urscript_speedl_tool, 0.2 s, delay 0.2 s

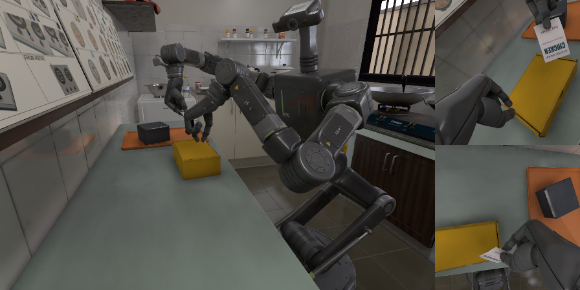R -129 178 894, 59 74 -32, -69 67 29, 0, tips 16 39 124, 18 50 125, 6 45 63, -10 43 56, -22 42 51. L -57 219 705, 2 100 8, 98 0 -20, 0, tips 15 -37 124, 16 -56 125, 6 -43 75, -10 -40 66, -21 -39 60. Base. Camera 1169, 0 33 95, 100 1 0

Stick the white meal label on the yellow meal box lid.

speedl(in_tool([0.034, -0.050, 0.060, 0.04, 0.47, 0.55]), a=5) # right
rq_move(255) # right
set_thumb([0.000, 0.000, 0.000]) # right
set_index([0.000, 0.000, 0.000]) # right
set_middle([0.000, 0.000, 0.000]) # right
set_ring([0.000, 0.000, 0.000]) # right
set_little([0.000, 0.000, 0.000]) # right
speedl(in_tool([0.000, 0.000, 0.000, 0.00, 0.00, 0.00]), a=5) # left
rq_move(254) # left
set_thumb([0.000, 0.000, 0.000]) # left
set_index([0.000, 0.000, 0.000]) # left
set_middle([0.000, 0.000, 0.000]) # left
set_ring([0.000, 0.000, 0.000]) # left
set_little([0.000, 0.000, 0.000]) # left
set_base([0.000, 0.000, 0.00])
